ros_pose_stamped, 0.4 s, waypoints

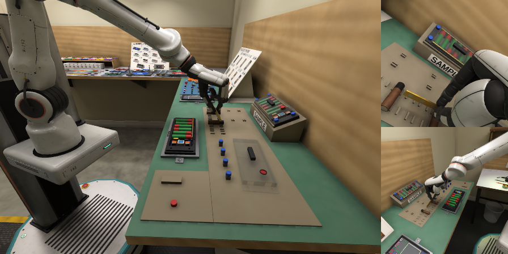R 605 307 887, 17 6 -98, 93 33 18, 0, tips 21 55 176, 24 75 178, 9 63 95, -14 59 84, -31 58 76. Base. Camera 749 -343 1143, -32 83 -46, 93 37 1
pose: {position: {x: 0.6047, y: 0.3068, z: 0.8874}, orientation: {x: 0.573, y: 0.814, z: 0.072, w: 0.051}}
gripper: {position: 0.0000}
thumb: {thumb_x: 0.0213, thumb_y: 0.0555, thumb_z: 0.1763}
index: {index_x: 0.0237, index_y: 0.0753, index_z: 0.1779}
middle: {middle_x: 0.0091, middle_y: 0.0626, middle_z: 0.0945}
ring: {ring_x: -0.0144, ring_y: 0.0586, ring_z: 0.0842}
little: {little_x: -0.0306, little_y: 0.0577, little_z: 0.0761}
base: {forward: 0.0000, left: 0.0000, turn_left: 0.000}

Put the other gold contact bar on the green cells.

pose: {position: {x: 0.5410, y: 0.2324, z: 0.8870}, orientation: {x: 0.573, y: 0.815, z: 0.066, w: 0.048}}
thumb: {thumb_x: 0.0216, thumb_y: 0.0602, thumb_z: 0.1746}
index: {index_x: 0.0241, index_y: 0.0712, index_z: 0.1770}
middle: {middle_x: 0.0091, middle_y: 0.0626, middle_z: 0.0944}
ring: {ring_x: -0.0148, ring_y: 0.0591, ring_z: 0.0839}
little: {little_x: -0.0300, little_y: 0.0576, little_z: 0.0760}
base: {forward: 0.0000, left: 0.0002, turn_left: 0.000}
